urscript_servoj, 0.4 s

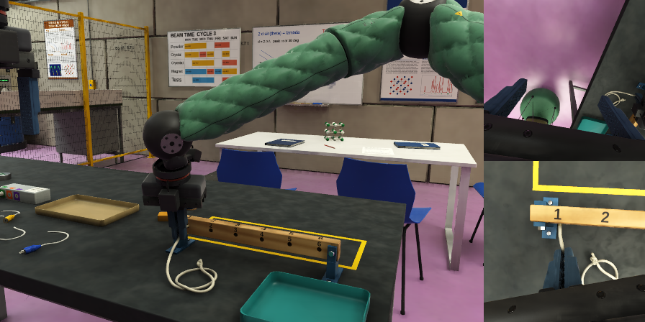R joints -44 133 31 101 102 -70 -65, 795 -465 911, 6 -25 -97, -98 -22 0, 3. L joints 114 6 -96 64 -67 98 -122, 866 -141 1145, 0 0 -100, 0 -100 0, 110. Torso joints 509. Camera 419 197 1202, 34 -92 -19, -94 -35 1
servoj([-0.7682, 2.3284, 0.5344, 1.7555, 1.7827, -1.2300, -1.1337]) # right
rq_move(247) # right
servoj([1.9963, 0.1106, -1.6681, 1.1229, -1.1741, 1.7040, -2.1230]) # left
rq_move(0) # left
set_torso([0.509])

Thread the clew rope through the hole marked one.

servoj([-0.7824, 2.2751, 0.5588, 1.6917, 1.8879, -1.2354, -1.1221]) # right
rq_move(255) # right
